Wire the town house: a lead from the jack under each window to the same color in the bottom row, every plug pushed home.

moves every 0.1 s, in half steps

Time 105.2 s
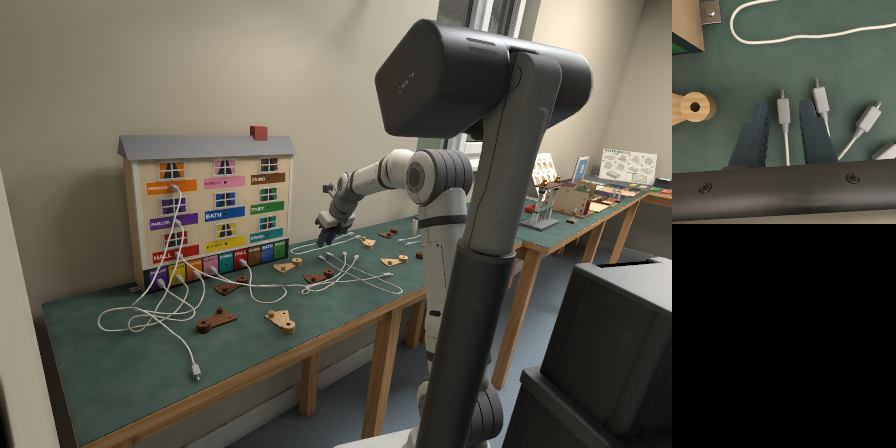C518 R499607514471590533576500565024e549527411

R500506500503500503500
R498514499509500509500
R496522498514500513500
R496526498519498515500
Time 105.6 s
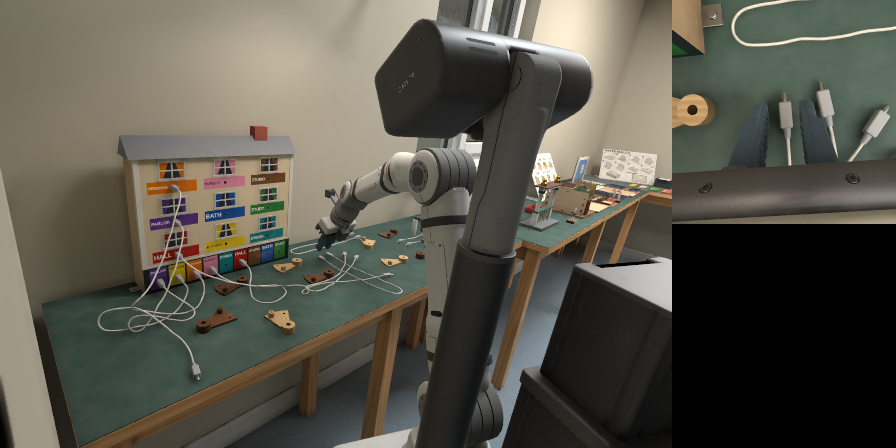C518 R499611514465585540576500565024e550526409

R498526499519498515500
R500524500514500513500
R500524500509500509500
R500522500506500505500
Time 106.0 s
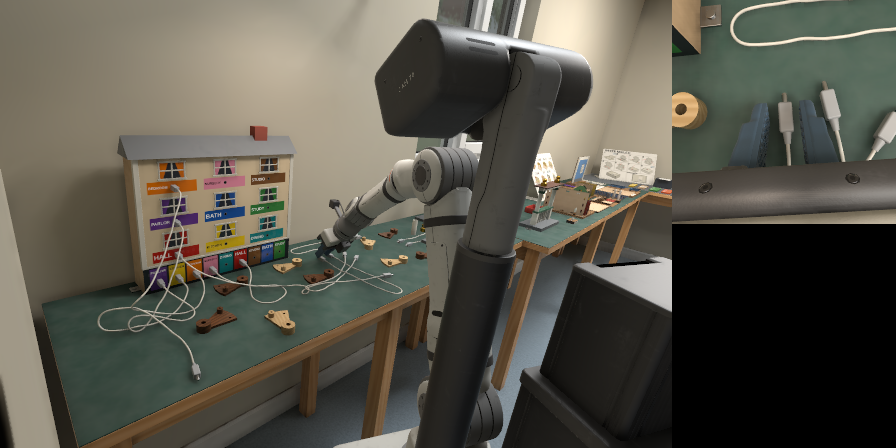C518 R499616513458577548575500566024e551525408

R501520498
R500516500
R500510500
hold
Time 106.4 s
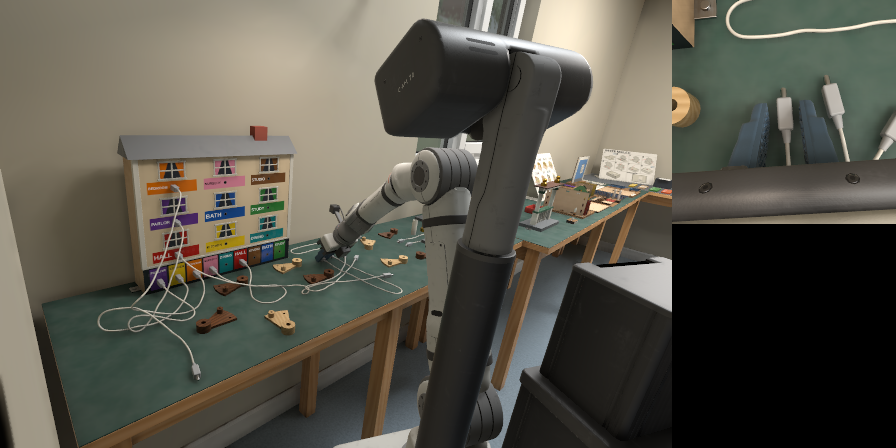C518 R499619513458577548576500566024e550526409

hold
R500500500500500500476
hold
hold
hold
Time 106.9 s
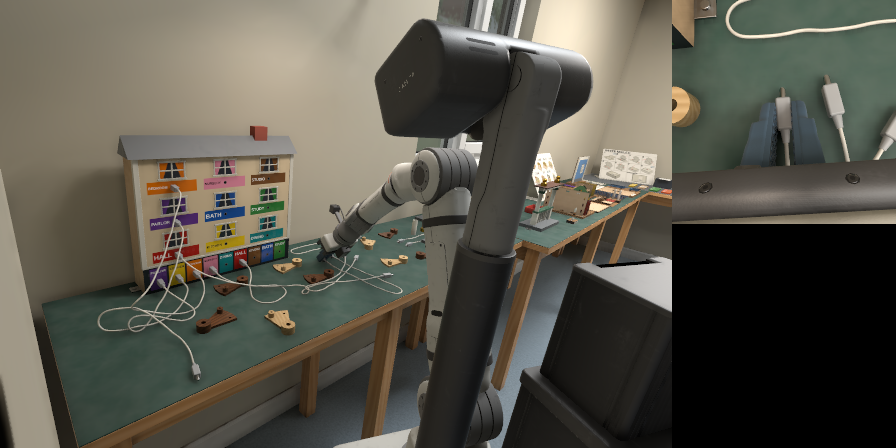C518 R499619513458577548576500566011e550526409

hold
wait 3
R502478490
R502456481
R491440467498498499500
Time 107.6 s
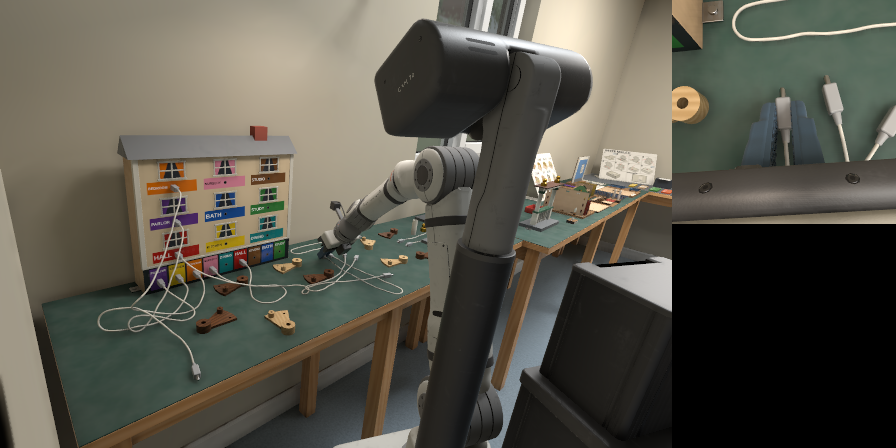C518 R499614511458577549576500566011e552524406

R474438455496496498500
R458434442495498496500
R449434433495498496500
R438448428
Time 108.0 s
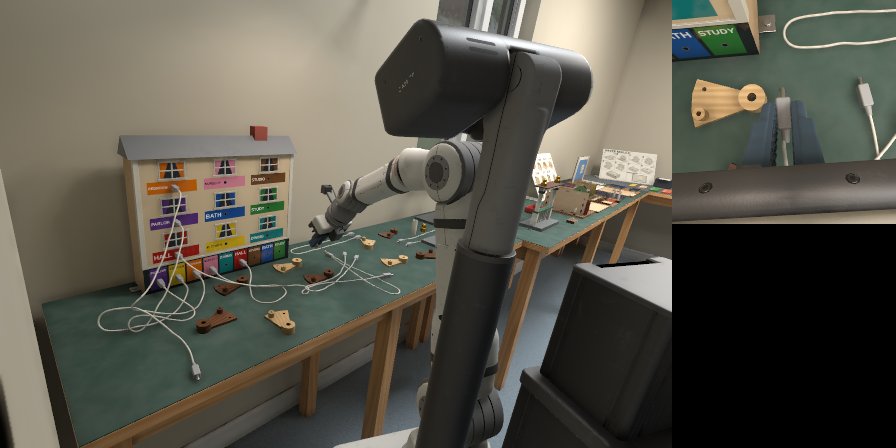C518 R491601500459579546574500567011e553521394

R431464425498500499500
R425484422498502499500
R423498423499502502500
R422510425
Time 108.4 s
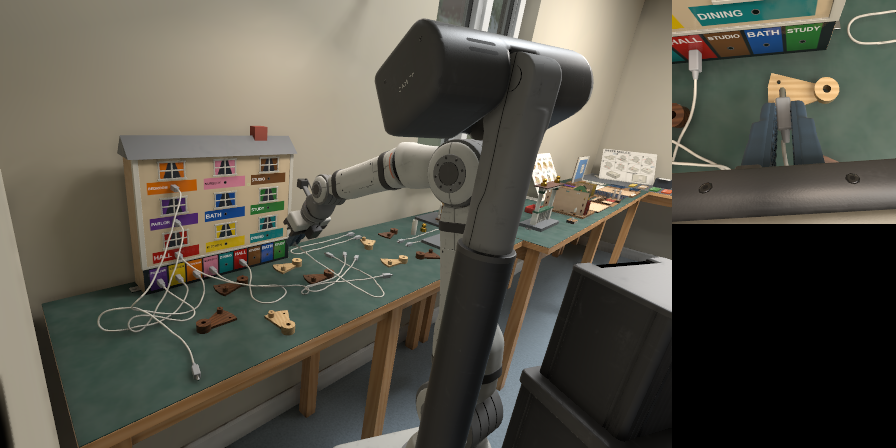C518 R475596483460579546575500566011e553519386

R421520427503500503500
R417528430504498506500
R418530434504498506500
R423534452503498503500
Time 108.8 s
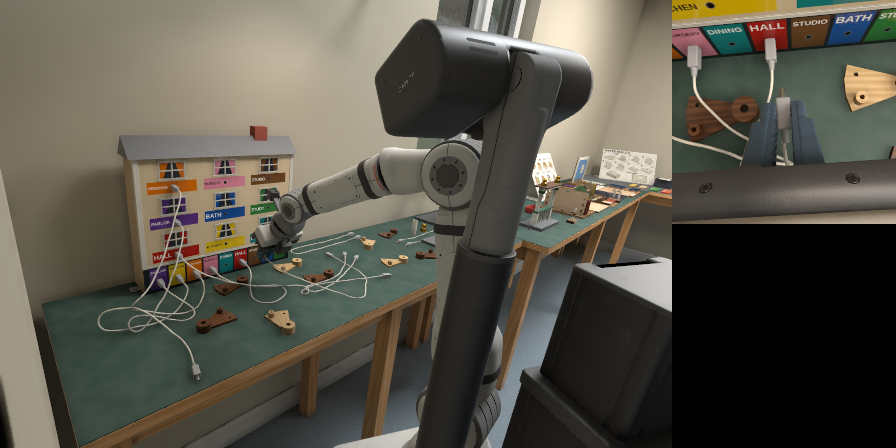C518 R458601468458577548574500567011e549520385

R429538472503498503500
R440540497
R450538515
R463532525
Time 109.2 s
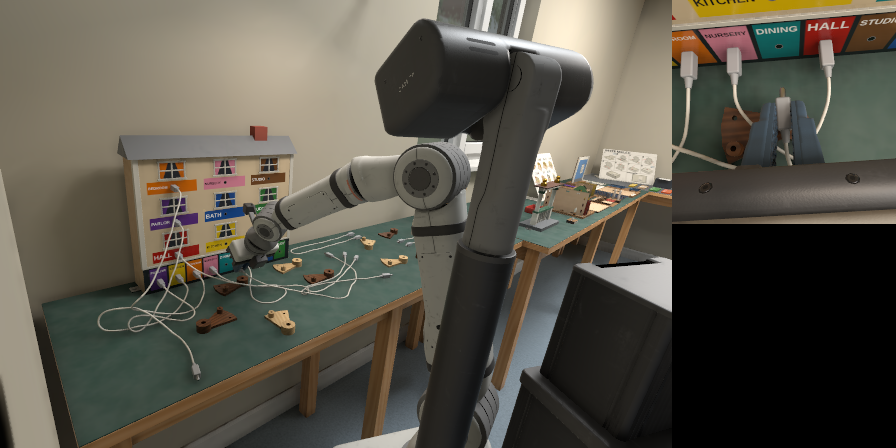C518 R445610466456576548574500567011e538523390

R474524523
R489512515
R498504505
hold
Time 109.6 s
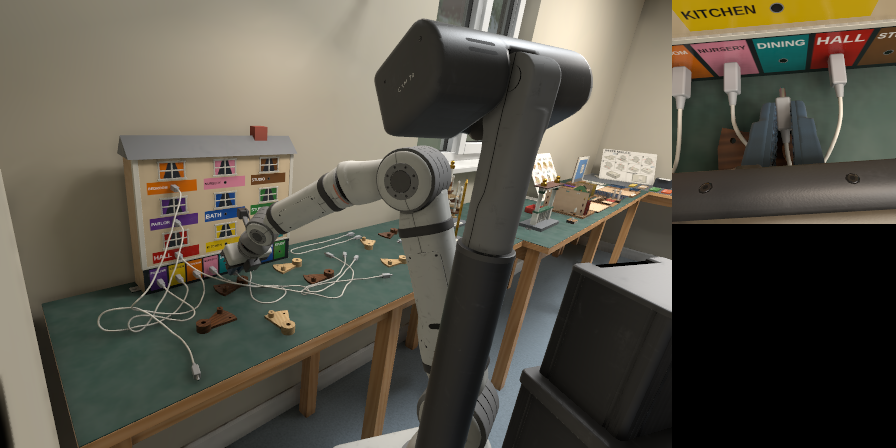C518 R441613470456576548574500567011e534525393

hold
R493500510
R485500519
R484500521501502503500
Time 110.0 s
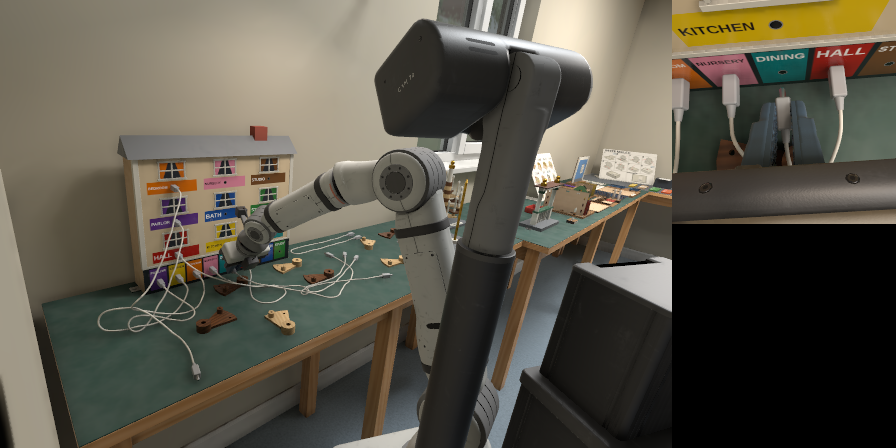C518 R439613472456576548574500567011e533525395

R487498514
R488498512
R490500513
R490500513
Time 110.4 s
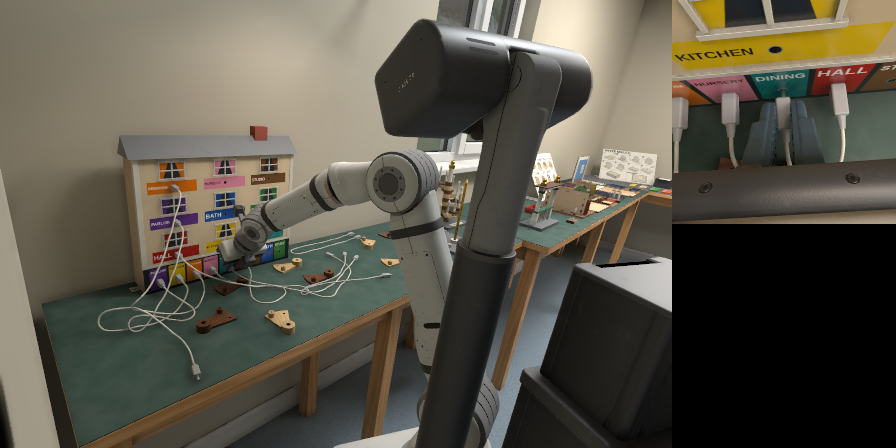C518 R437613475456575549574500567011e530527397

R488498512
R484500515
R481500518502498501500
R484500517
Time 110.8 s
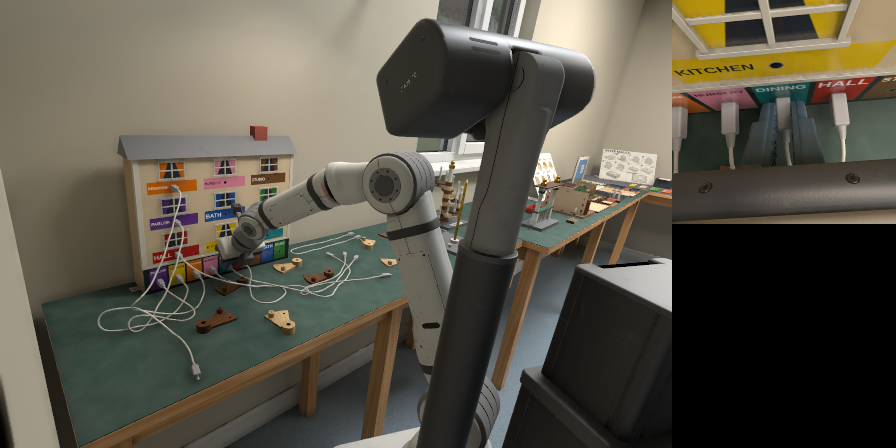C518 R436613476457577548574500567011e529528398

hold
hold
R493498506
R497498501
R498498499
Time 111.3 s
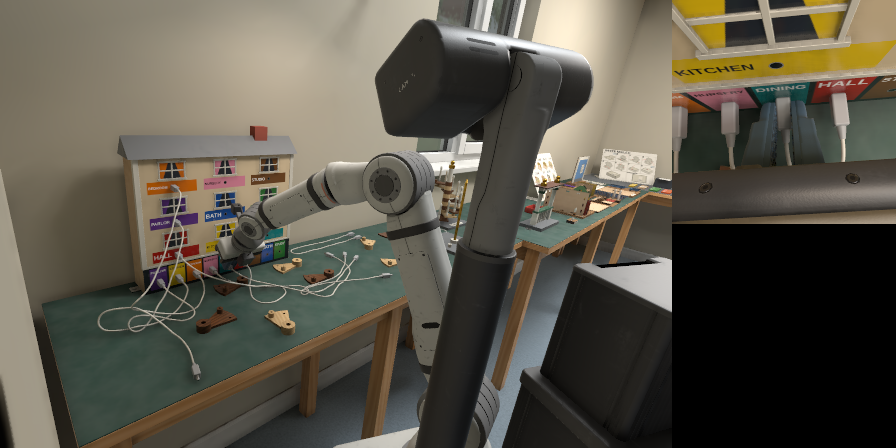C518 R436613476457576548574500567011e529528398

R498498499501500503513
hold
hold
hold
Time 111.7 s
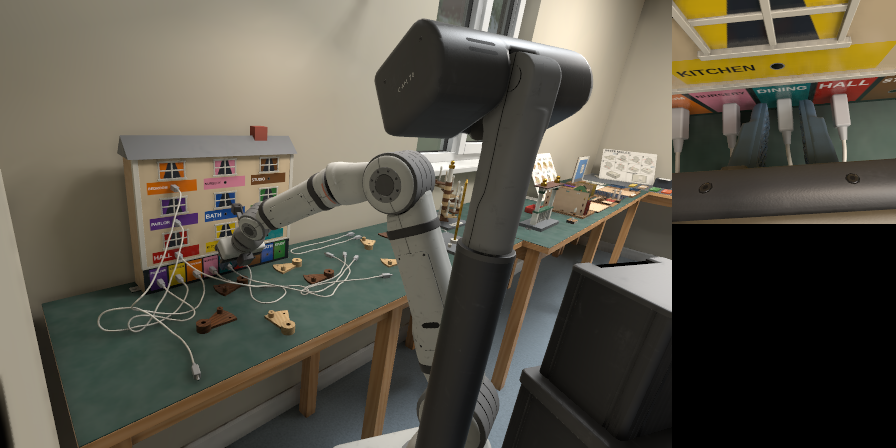C518 R436613476456575549574500567024e529527398

R503496497
R510484487500498500500
R520468474500496500500
R534454458499490497500
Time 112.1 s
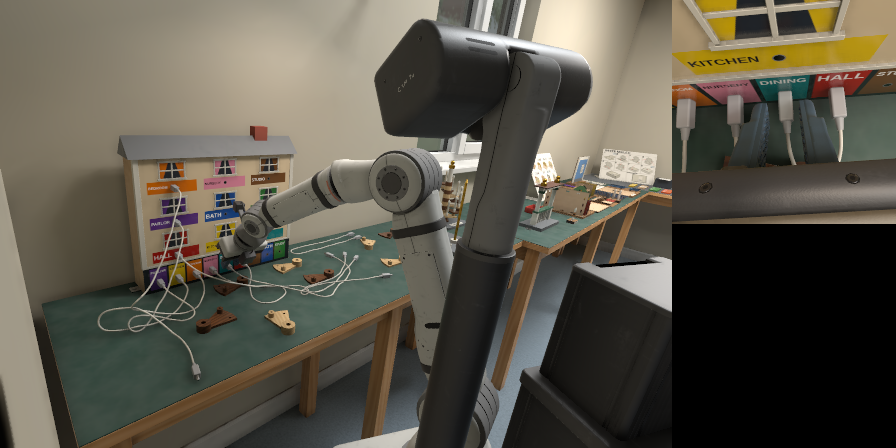C518 R438609473455575548573500568024e532526395

R541446444497480497500
R532440429494472493500
R518440420493468490500
R507440416492464490500
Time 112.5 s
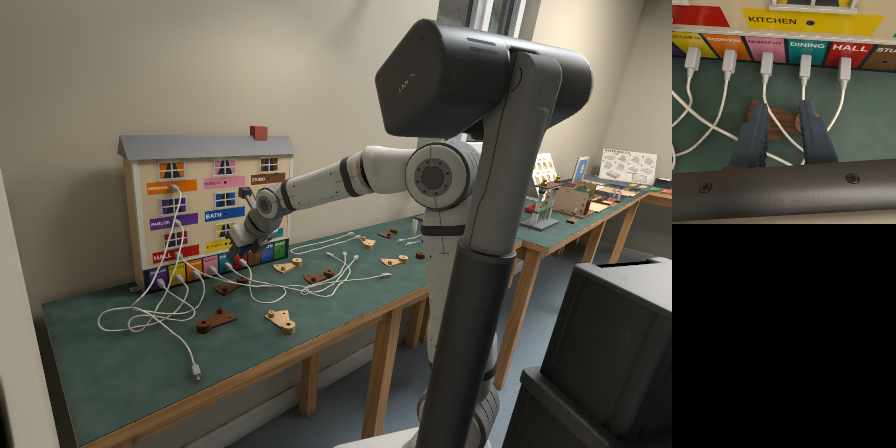C518 R444597459451579537560500580024e545521386

R503440416492464490500
R500440417494464489500
R500440417495464487500
R503444420494464489500
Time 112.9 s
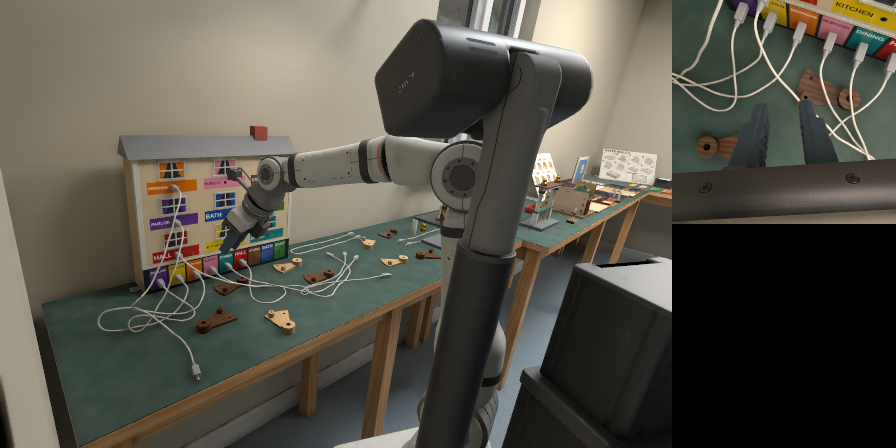C518 R445584441450584520536500593024e552519380

R501452424496462489500
R500460432498462490500
R500468436498462490500
R501476444499464493500
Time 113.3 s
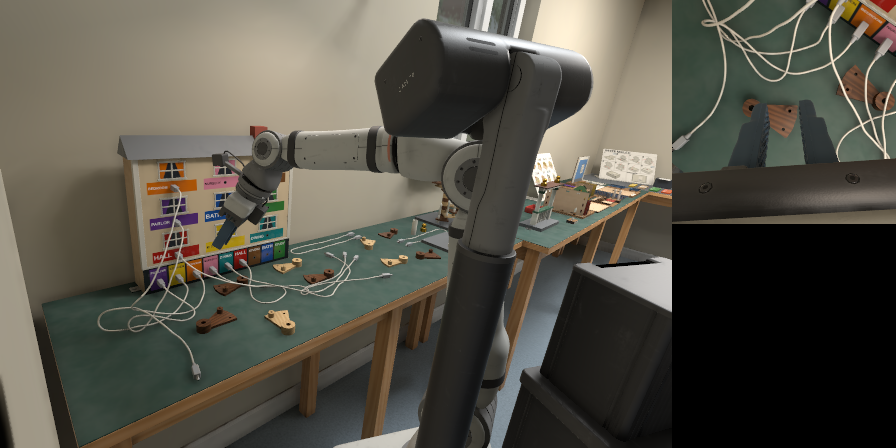C518 R445575426453588504509500600024e554518377

R500482447500464496500
R501490450500462496500
R501494454500462496500
R501498459500462496500
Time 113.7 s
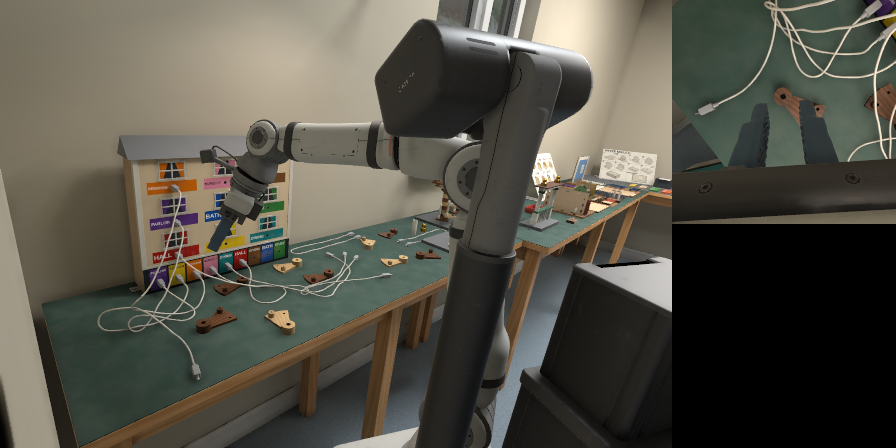C518 R445572415456589492481500598024e554518377

R500502461500462496500
R499506462501462498500
R500510465500462500500
R501512468500464500500
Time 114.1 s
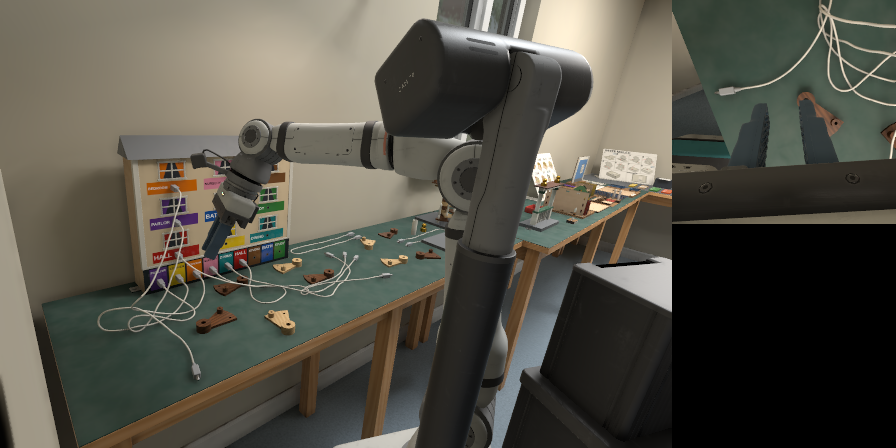C518 R446573407461590480454500589024e552519378

R501514470500464500500
R500516471500462500500
R499520473500462500500
R500522476500462500500
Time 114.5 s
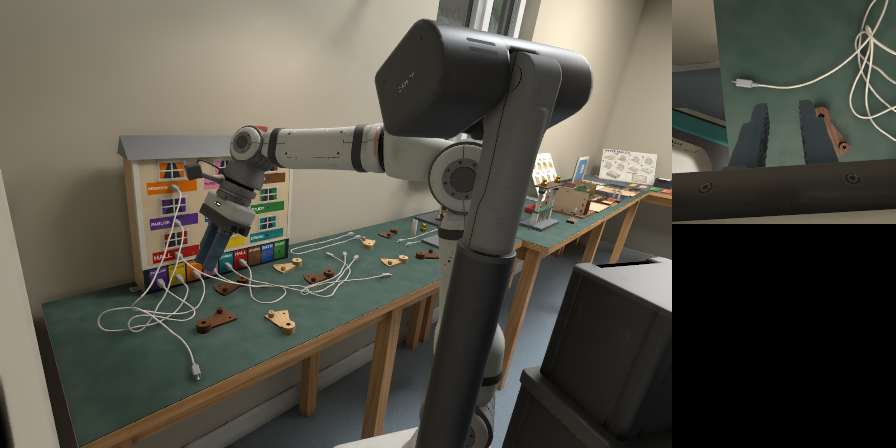C518 R445577401468590470431500573024e549519379

R502522477498462499500
R502522477498462499500
R500524476500464500500
R502522477500464500500
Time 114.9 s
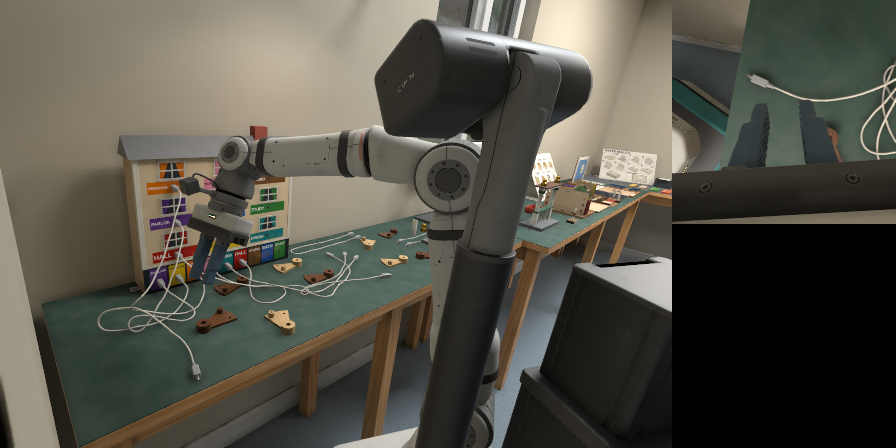C518 R446582395478590462414500551024e544520381

R502524477500462500500
R502524477500462500500
R502522477498462499500
R501522478498462499500
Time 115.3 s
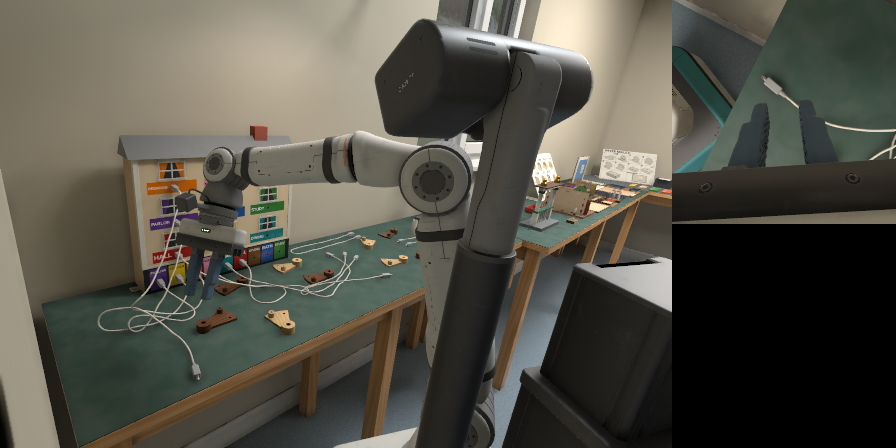C518 R446587390489590457403500524024e539521382

R501522478498464499500
R501522478500464500500
R503524479499462502500
R503526479498462499500
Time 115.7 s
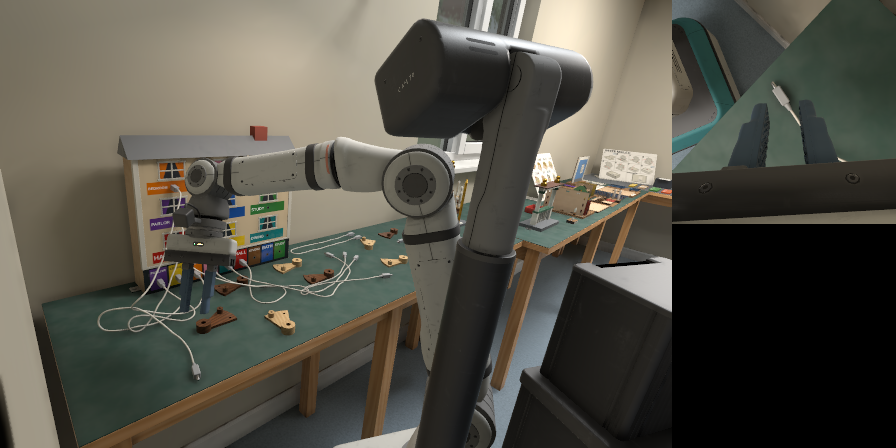C518 R447592386501589455400500496024e533523383

R504528482500464500500
R502532486500464500500
R503534488500462500500
R501540492502464501500
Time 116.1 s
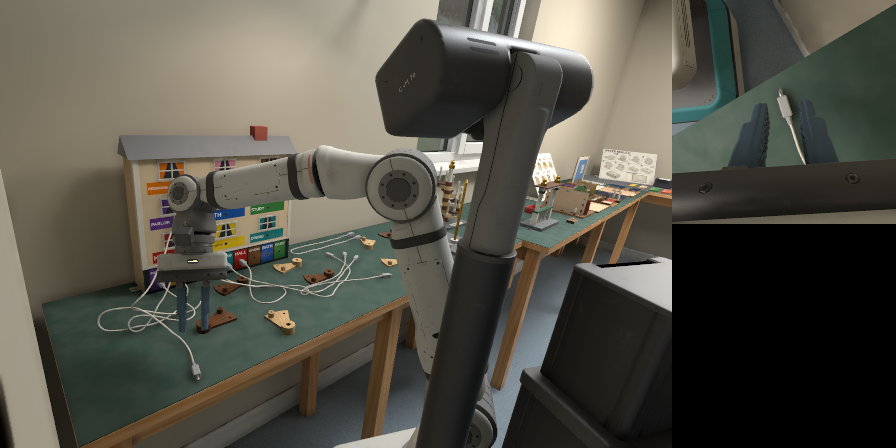C518 R447599382514589457405500468024e527526383

R502540495502466501500
R503532499502474501500
R500524500502482501500
R502512501
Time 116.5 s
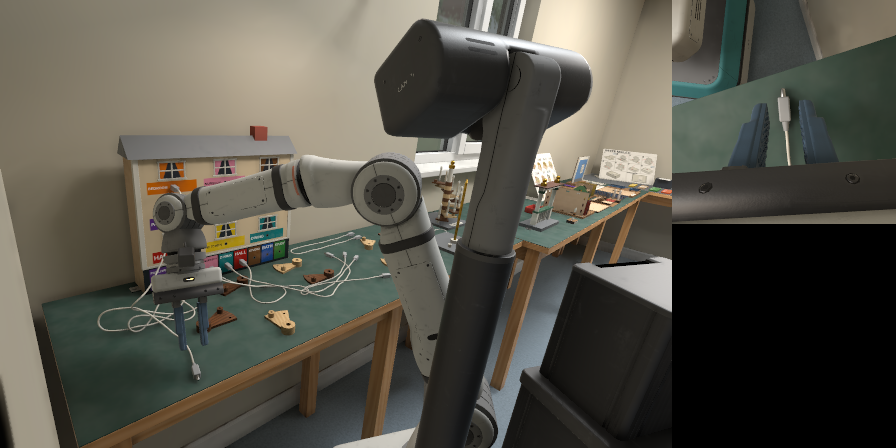C518 R448606382522590462413500450024e522527383

hold
R500500500500500500500
hold
R500500500
R502506501495502498500
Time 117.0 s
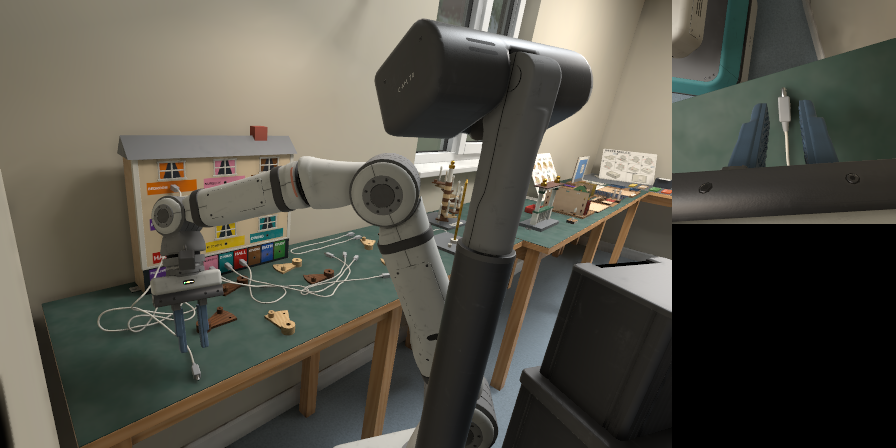C518 R448607382522590462414500449024e522528383

R502512501490502493500
R503522499484502491500
R502528496479502488500
R501528498479502488500
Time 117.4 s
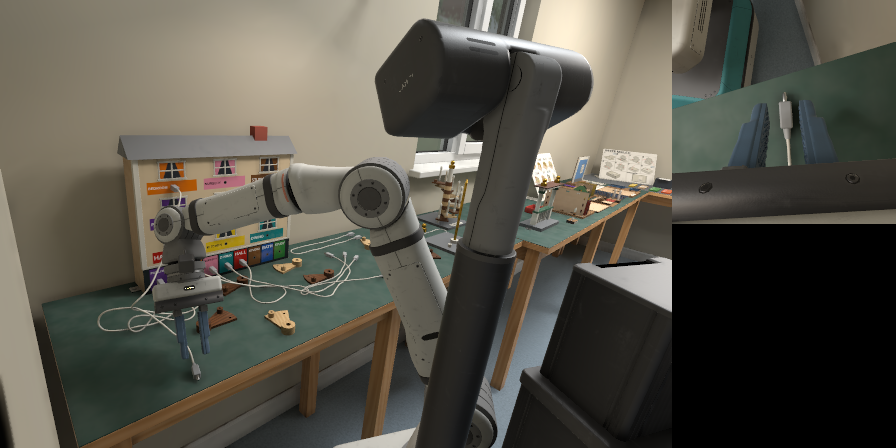C518 R448611381527583452413500450024e517530386

R501526498483502490500
R503522497488500492500
R503520499
R500520500498500499500
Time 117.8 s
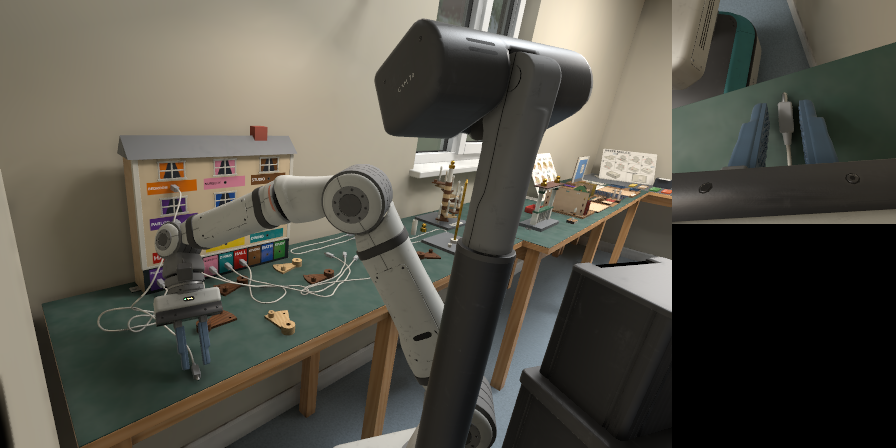C518 R448616381531577444413500451024e512534388

R500516500
R500510500
R500504500
hold
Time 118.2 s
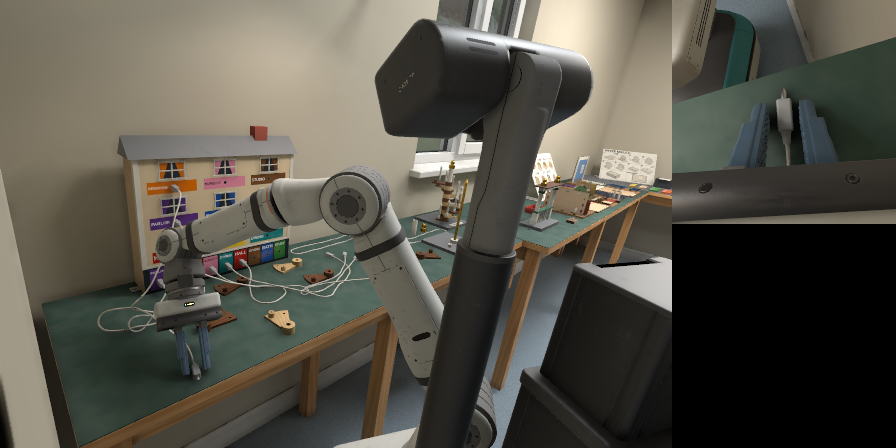C518 R448618381531577444413500451024e511534389

R500500500500500500476
hold
hold
hold
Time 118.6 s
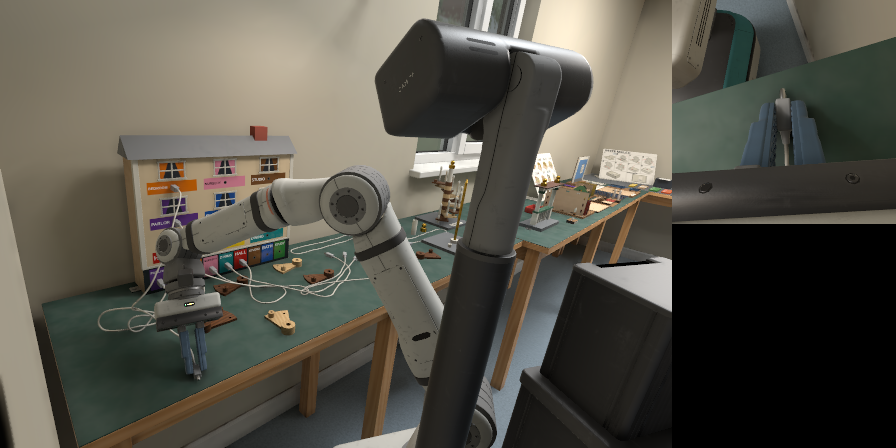C518 R448618381531577444413500451011e511534389

hold
hold
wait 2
R497480507500502500500
R493460515500508500500
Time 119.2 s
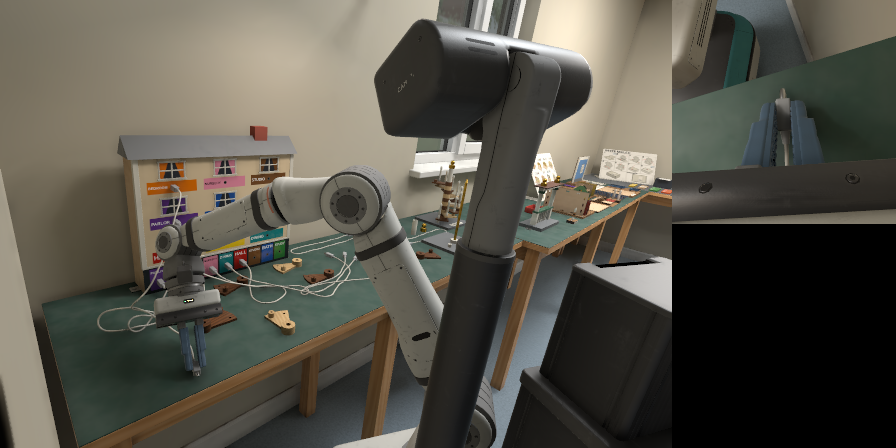C518 R448616382530577444412500452011e512534389

R494456517500518500500
R495462515500528500500
R496470514500536500500
R497474512500538500500
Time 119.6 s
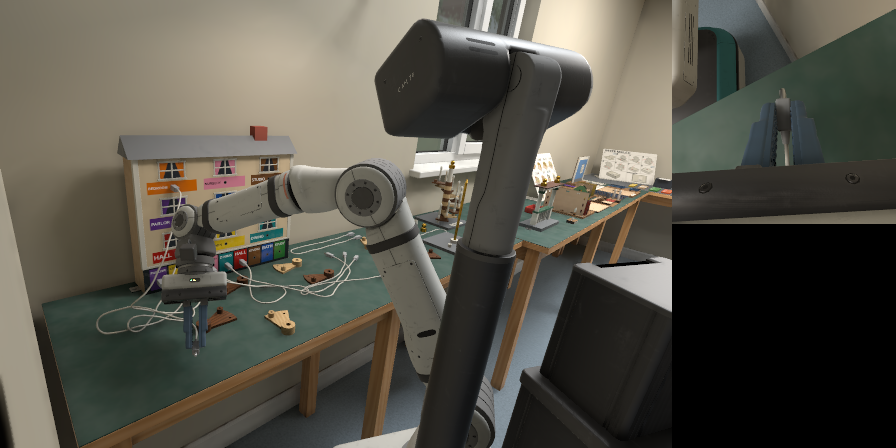C518 R447608385517577439404500473011e517531390

R497476512500538500500
R497476512500538500500
R496476514500538500500
R496478514502538501500
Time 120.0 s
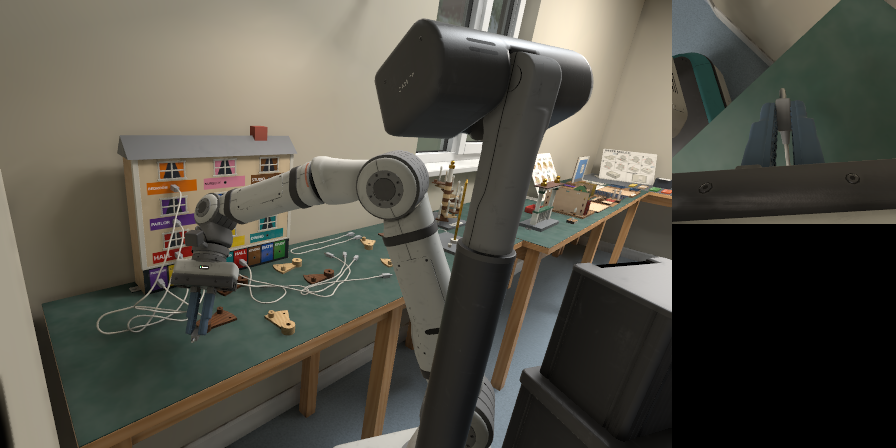C518 R446603388499577436400500501011e525527389

R497478516502538501500
R497478516500538500500
R498480519500538500500
R497482521502538501500
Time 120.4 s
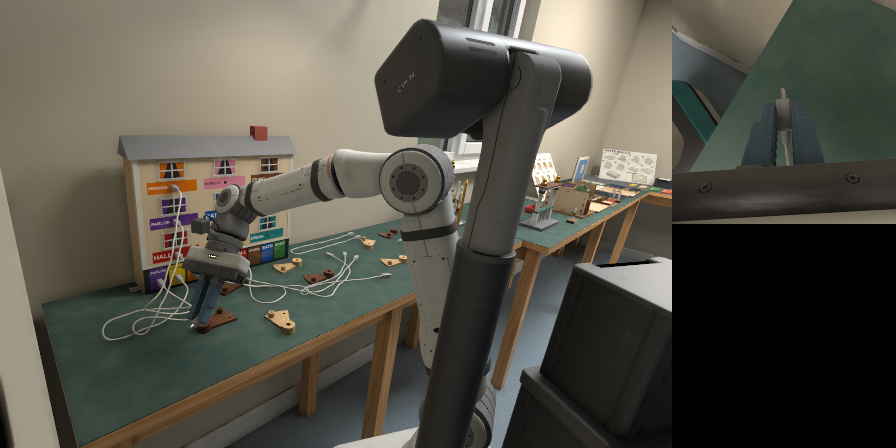C518 R445599392481578440404500530011e534524387

R497484525502538501500
R497486527500538500500
R497488531503538499500
R498490534503538499500
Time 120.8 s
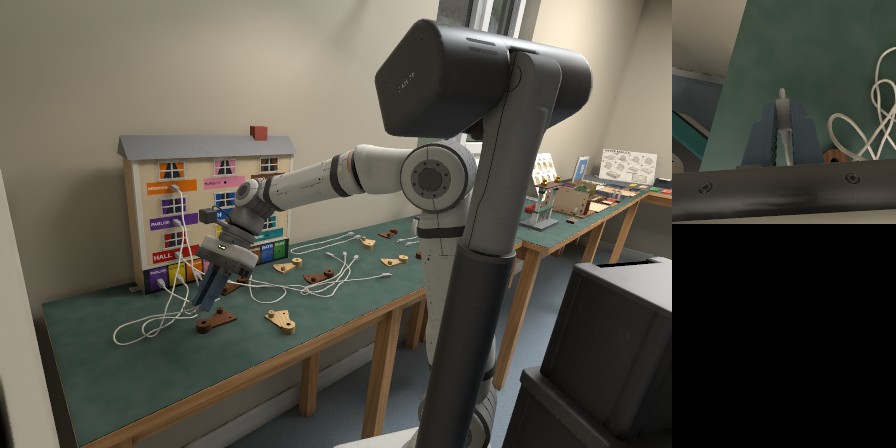C518 R445596398466578448417500555011e541521385

R499494537503538499500
R500498539503538499500
R499498541501538498500
R499498541501538498500
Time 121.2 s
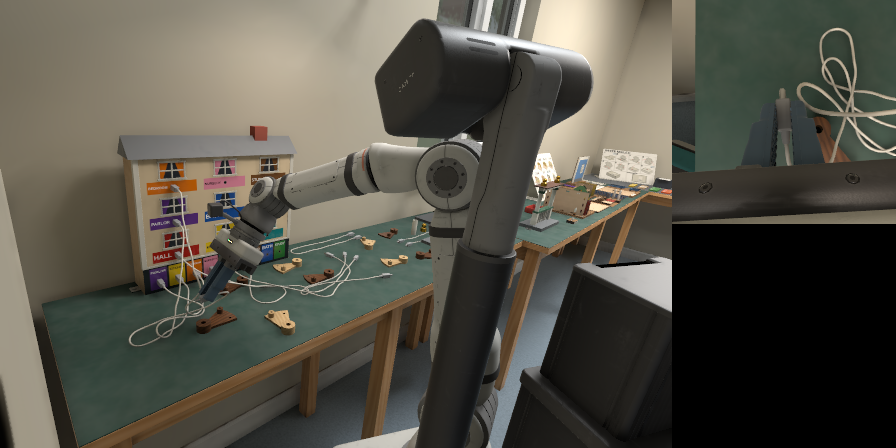C518 R444595407453579461436500577011e546520383

R498498543503538499500
R500498544503538499500
R501500542502538496500
R501500542502538496500
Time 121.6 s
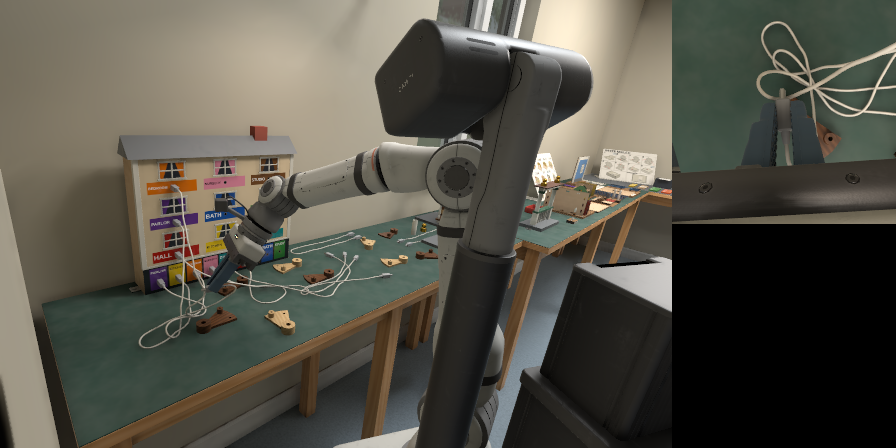C518 R444595416446581476460500592011e550519381

R500498544501538498500
R502498545501538498500
R502500545501538498500
R503500543501538498500
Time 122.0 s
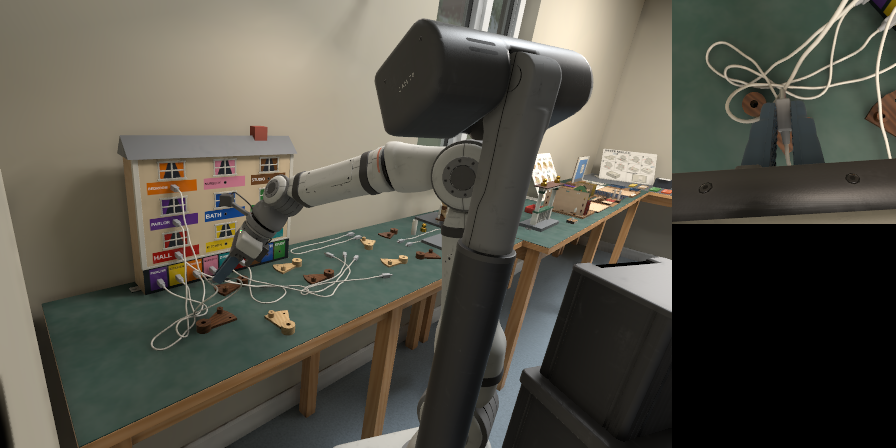C518 R445595426443582493488500599011e552519380

R504498544502538496500
R504498544502538496500
R504498544499538497500
R504500544498538499500
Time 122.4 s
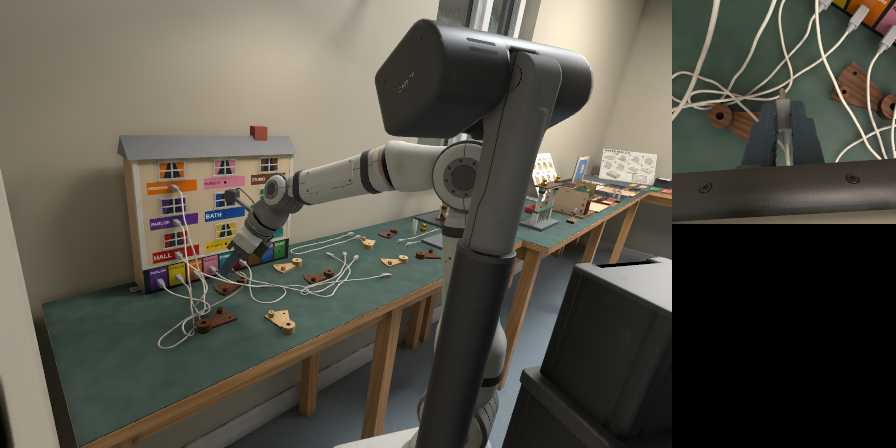C518 R446595435445583509516500599011e552519380

R504500546500538500500
R504500546502538501500
R505498546503538503500
R507498547504538506500
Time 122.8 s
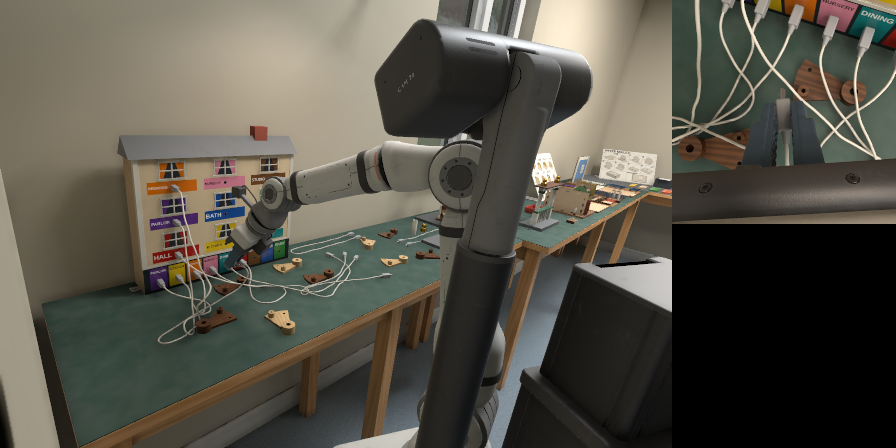C518 R447595445448582525543500590011e551519381

R511498549505538509500
R510500551505538509500
R504500554507536510500
R495502559507532510500
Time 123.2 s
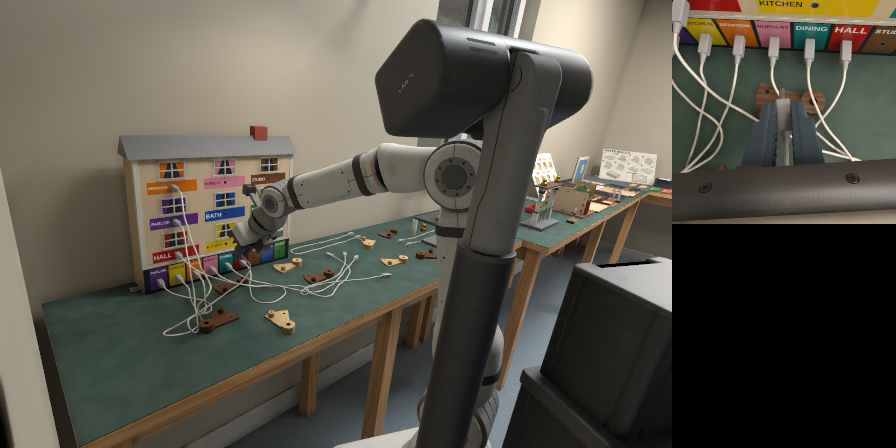C518 R448595457452577542566500575011e549519382

R486506560506526507500
R476508557505518504500
R472510549503510503500
R475508537
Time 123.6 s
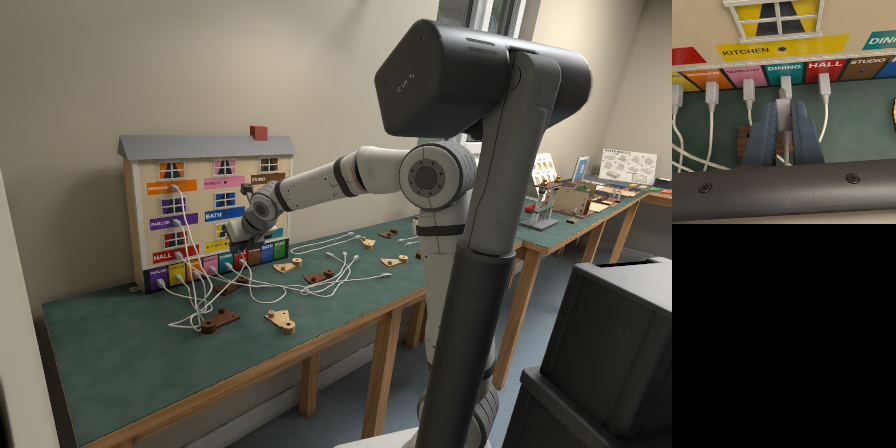C518 R443597468455575549574500567011e542522388

R485504519502502501500
hold
hold
hold
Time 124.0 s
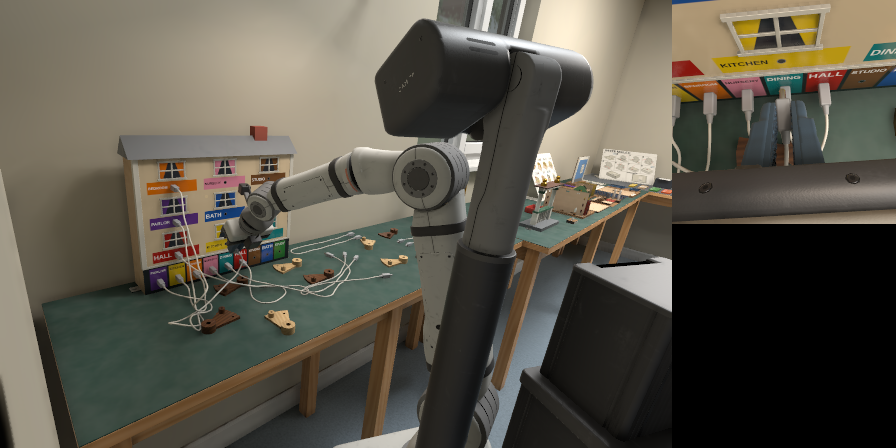C518 R441598470455574550574500567011e539522389

hold
R491498509
R484500517
R483502519
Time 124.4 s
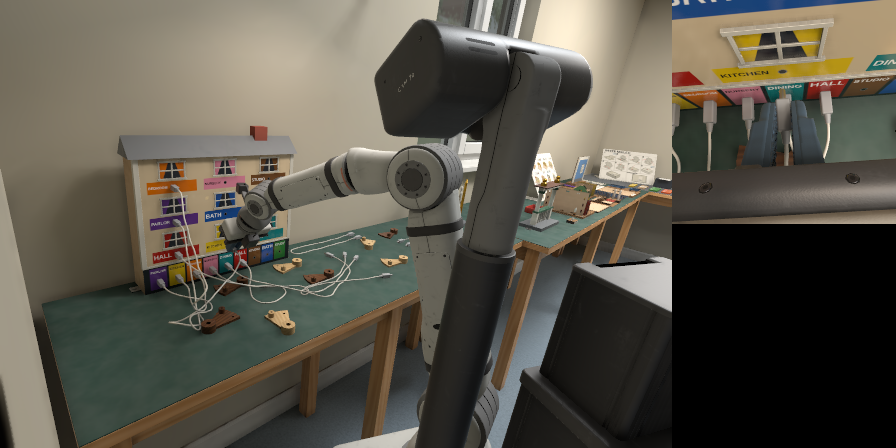C518 R439598472455574550574500567011e538523391

R486498516
R490498513
R490500513
R490500513
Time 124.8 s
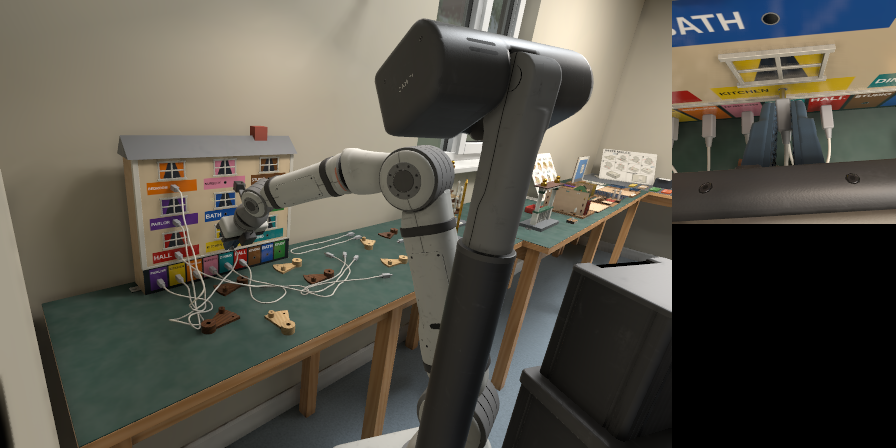C518 R437598475455574550574500567011e535524393

R488500512
R485498513
R484498517
R484498517
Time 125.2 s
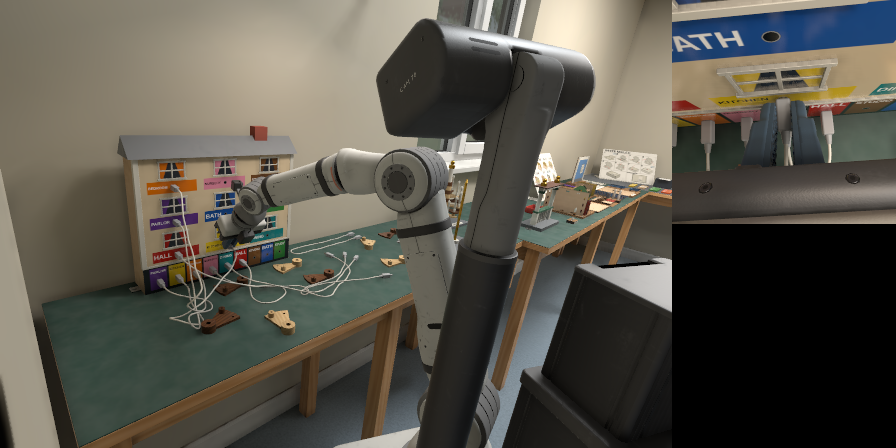C518 R436598476456576549574500567011e533525395

hold
hold
R494498504
R498498499
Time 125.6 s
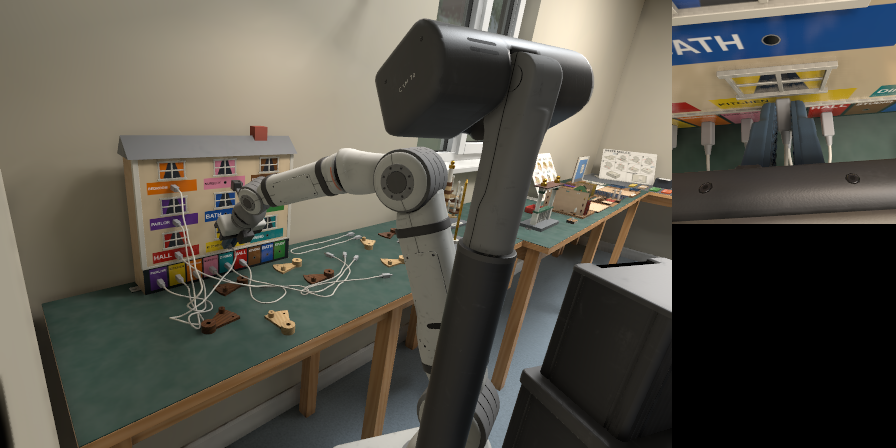C518 R436598476456575549575500567011e533525395

hold
R498498499501498503513
hold
R500498500500500500500
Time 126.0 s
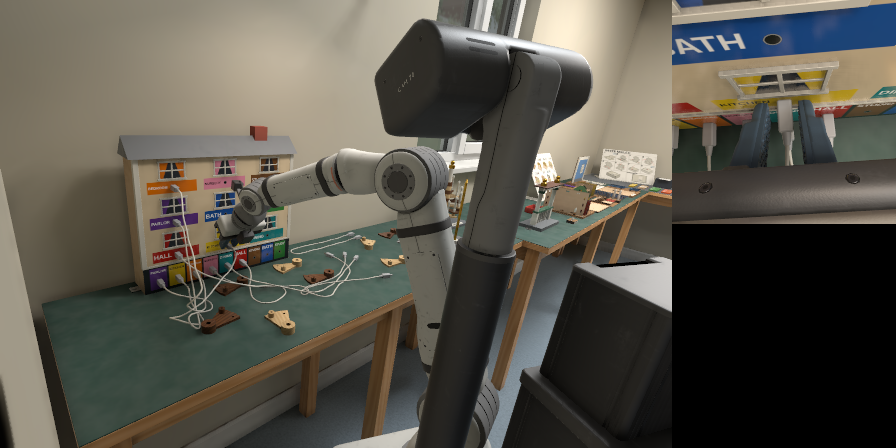C518 R435598476455575549574500567024e533525395

hold
R502498496
R509486489
R521470477500502500500
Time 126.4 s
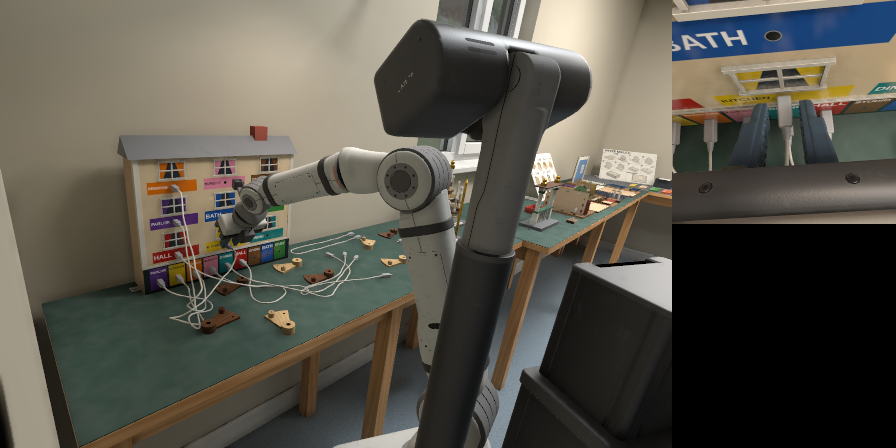C518 R437596475456575549574500567024e534525394

R538456464498510499500
R550456461495520498500
R567468487494528495500
R581486519494532495500
